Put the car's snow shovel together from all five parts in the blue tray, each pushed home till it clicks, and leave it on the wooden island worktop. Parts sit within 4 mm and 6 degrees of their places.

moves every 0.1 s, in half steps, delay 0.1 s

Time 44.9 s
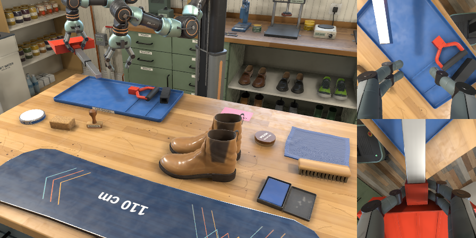C531 R373625628493599508415498447031t500476644i512524646m488524646e436568678 L446622553486598513592508539049t500534646i512467647m488468647e519591588

L600544514488528492500
L595554532488530492500
R503496505498500499500 L592556543488532492500
L588550549490532491500
L586544550492532492500
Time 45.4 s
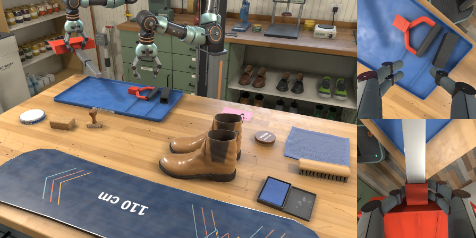C531 R373625627494600507415498447031t500476644i512524646m488524646e436568678 L472635559495600504599505512049t500534646i512467647m488468647e545600595

L578540548494530492500
R501494502 L564536540495524495500
L539538525497514497500
L516536510
L503524505
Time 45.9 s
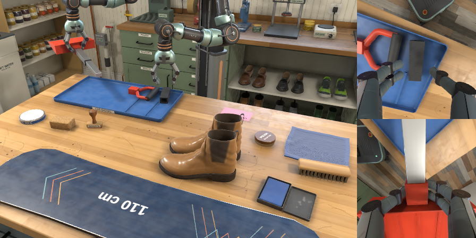C531 R373625628494600507415498447031t500476644i512524646m488524646e436568678 L488646568500600499600500490049t500534646i512467647m488468647e559602603

hold
hold
hold
Lt500499500i500501500
L501502502t500494498i500504499m500504499
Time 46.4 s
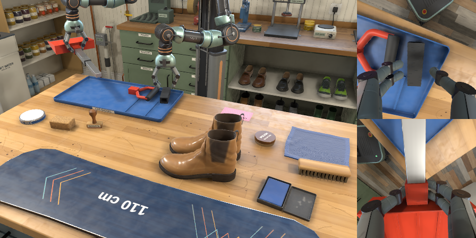C531 R373625628494600507415498447031t500476644i512524646m488524646e436568678 L488649568500600500600500491049t500534646i512467647m488468647e559602604

L499506504t500498500i500503500m500502500
L497508505t500494499i500505499m500505499
L497508505t500501500i500501500m500500501
L499508504t500501500
L499508504
